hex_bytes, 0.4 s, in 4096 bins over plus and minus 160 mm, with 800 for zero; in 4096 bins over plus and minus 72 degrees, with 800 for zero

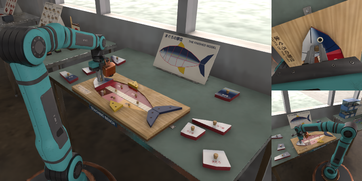R -223 610 1216, 0 100 0, 77 0 64, 15. Base. Camera 663, -1 49 87, 100 3 0

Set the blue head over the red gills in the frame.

7F68057FC800800800AF2800800800
